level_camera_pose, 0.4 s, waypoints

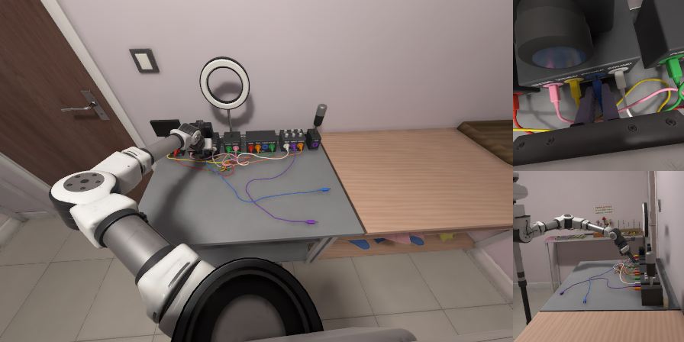R -254 563 640, -3 85 53, 100 0 6, 12. Base. Camera 1412, 0 74 67, 100 0 0
R437641410497585553600500506012 B500500500

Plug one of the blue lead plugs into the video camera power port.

R437641414497584553600500506000
